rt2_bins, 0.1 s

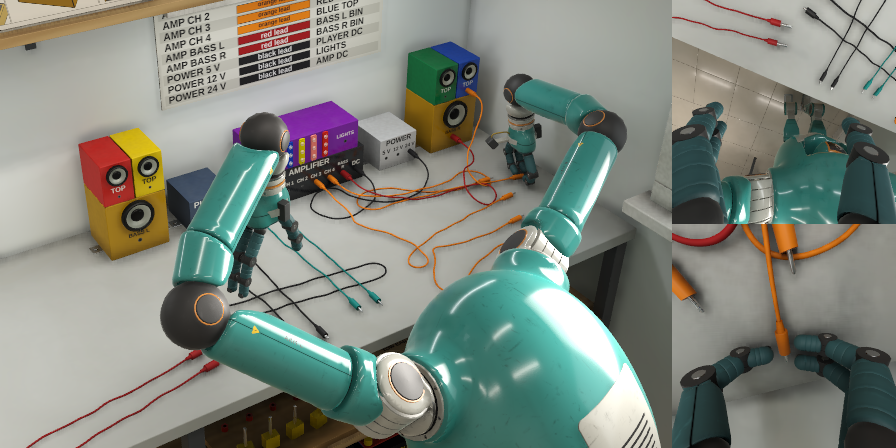R 346 -720 2, -9 -13 -99, 79 -62 1, 20, tips 0 -19 129, 12 18 131, -12 18 131. L 372 167 258, 0 0 -100, 0 -100 0, 126, tips 0 75 145, 12 -74 147, -12 -74 147. Base. Camera -489 1175 1231, 49 -67 -56, -80 -59 2

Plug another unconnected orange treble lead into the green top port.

0 128 128 133 128 128 129 215 128 128 128 128 128 128 128 128 128 128 128 128 128 128 128 0 128 128 128 128 128 128 128 128 128 128 128 128
